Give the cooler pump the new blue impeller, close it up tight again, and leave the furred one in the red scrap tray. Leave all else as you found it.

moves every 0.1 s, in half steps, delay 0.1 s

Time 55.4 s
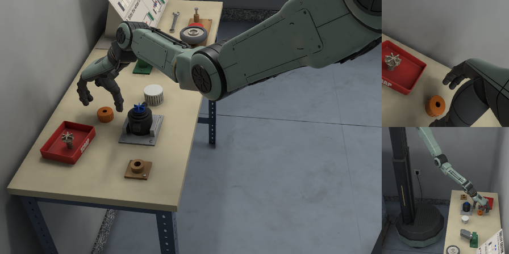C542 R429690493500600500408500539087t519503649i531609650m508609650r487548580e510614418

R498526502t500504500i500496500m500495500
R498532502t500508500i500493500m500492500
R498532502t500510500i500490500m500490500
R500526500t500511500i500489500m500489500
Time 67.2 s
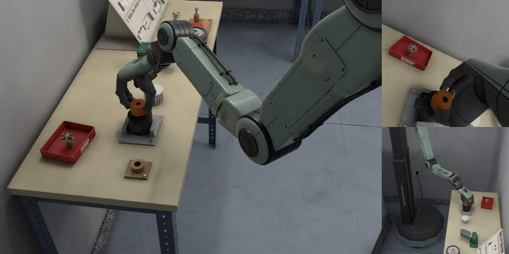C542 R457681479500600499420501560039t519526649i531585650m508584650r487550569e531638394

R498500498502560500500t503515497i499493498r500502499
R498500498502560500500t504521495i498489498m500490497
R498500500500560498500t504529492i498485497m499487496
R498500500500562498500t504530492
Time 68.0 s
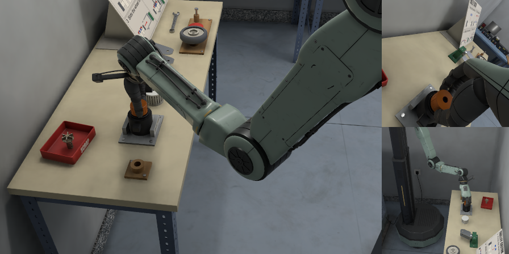C542 R457681479500600500496500600038t519527648i531584650m507583650r487552568e524637389

R498500500500572498500t504522495m500490497
R498500500500574498500t504521495i499489497m500491497
R498502500500574498500
R498502500498574498500
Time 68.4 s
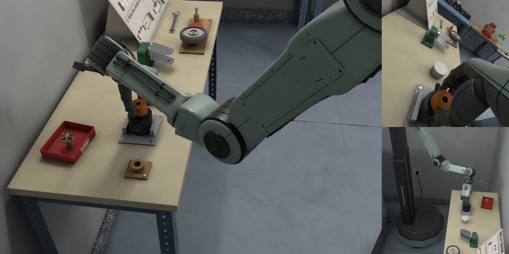C542 R457682479499600500549500587038t519527648i531584650m507584650r487552568e512630395

R498500502498570498500t504523495m500490497
R498500502500562498500t504524494i498488497
R500500500500542498500
hold
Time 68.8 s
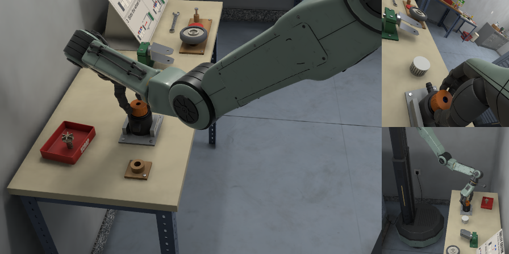C542 R457682479500600501586500551038t519527648i531584650m508584650r487552568e499617405

Rt505525494m500489497
hold
R500500502t504523495m500490497
Rt501510498i499495499m500496499
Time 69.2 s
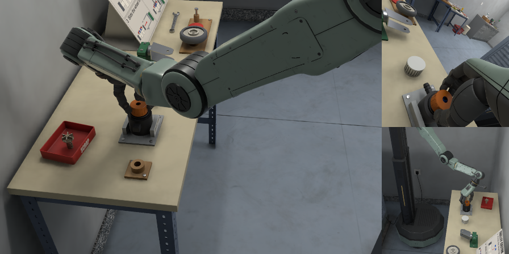C542 R457682479500600500589500545038t520527648i531584650m508583650r487552568e497614407

Rt499500500i500501500m500501500
hold
Rt500499500i500501500m500501500
R498502500500496500500i500501500m500501500
R500502500500488500500t501499500i500502500m500502500
R500500500500468500500t501495500i500505500m500507500r500499502
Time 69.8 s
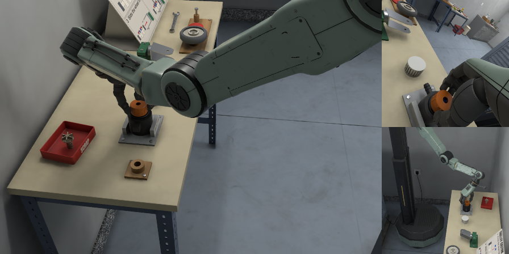C542 R457682479500600500588500547043t519524649i531587650m507586650r487552568e498615406

R500500500500448500500t501494500i500506500m500508500r500498506
R500500498500438500500t500496500i500504500m500505500r500497508
R500498498500432500500t500499500r500498508
R502500500500426502500m501499500r500499506
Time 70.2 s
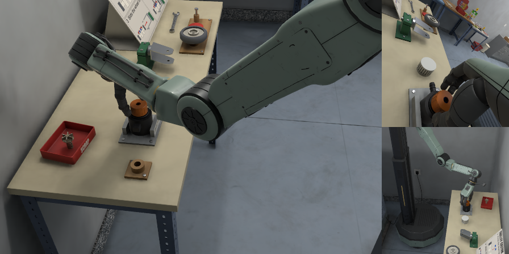C542 R457682479500600500568500574054t520519649i531592650m508593650r487550573e506624399

R502502500500424502500
R502500500500426502500r500500502
R500500500502430502500
R500500500502432500500
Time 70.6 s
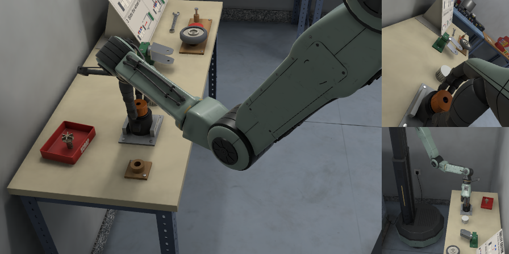C542 R457682479500600499517501599054t520519649i531592650m508592650r487549579e519634391

R500502500500434500500
R500502500498436502500
R500500500498438502500
R500500500500440502500
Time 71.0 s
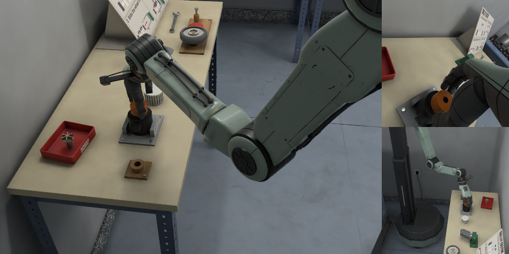C542 R457682479501600500466500594054t520519649i531592650m509592650r487549580e528638389

R500500502500440502500
R500500500498438502500
R500500500498438500500
R500502502498438500500
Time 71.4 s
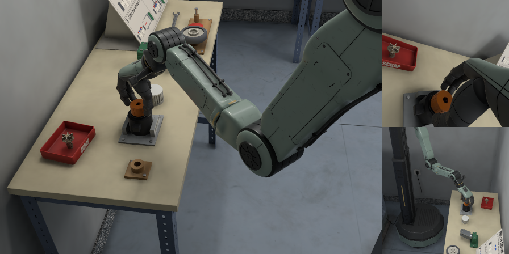C542 R457681479500600501427500568054t520519649i531592650m509592650r487549580e531638392

R500500502498438502500
R500500500498436500500
R500500500498430500500
R500498500498428500500
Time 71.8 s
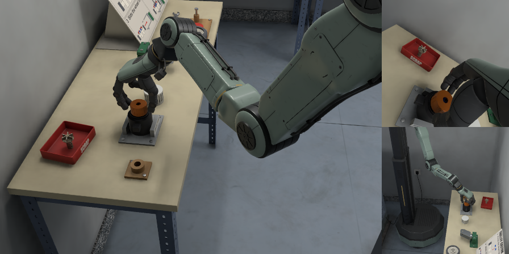C542 R457682479500600501404500527054t520519649i531592650m509592650r487549580e530634402

R500498500498428500500
R500500502498426500500
R500498500498430500500
R500498500498438500500
